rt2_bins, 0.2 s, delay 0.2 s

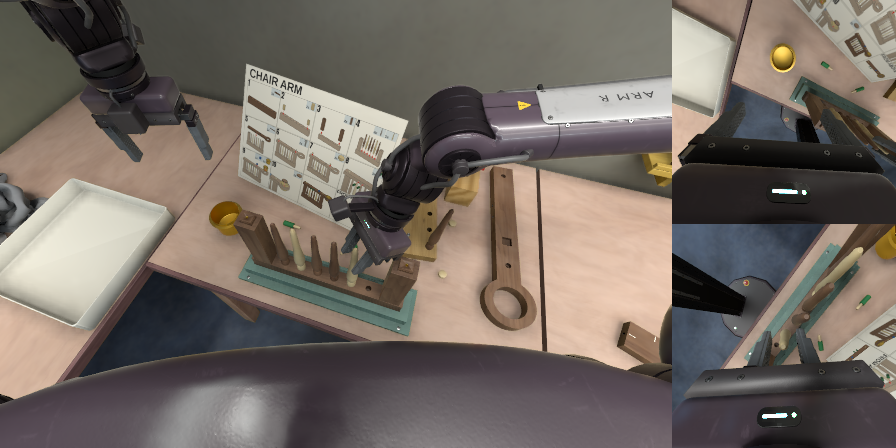R 335 -43 209, -14 34 -93, 93 37 -1, 35. L 488 264 334, 0 0 -100, 0 -100 0, 110. Base. Camera 124 -2 684, 51 -2 -86, -4 -100 0

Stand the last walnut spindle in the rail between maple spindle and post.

0 132 118 138 128 128 128 174 128 128 128 128 128 128 0 128 128 128
